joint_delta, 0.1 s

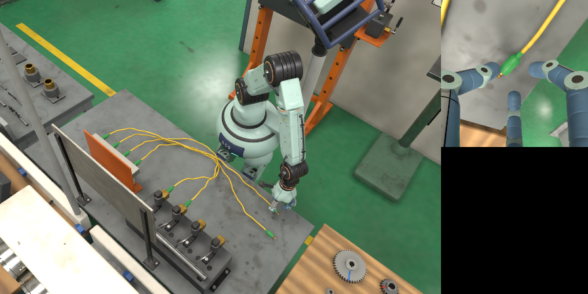R joints -56 27 121 -14 28 -108, 215 352 888, 1 1 -100, -100 7 -1, 39, tips 0 -27 147, 24 14 147, -24 13 147. Torso joints 280. Base. Camera 980 515 2117, -53 -33 -78, -63 77 10

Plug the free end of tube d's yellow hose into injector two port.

R504519505488476549499t500500500i500500500m500500500 B500500500
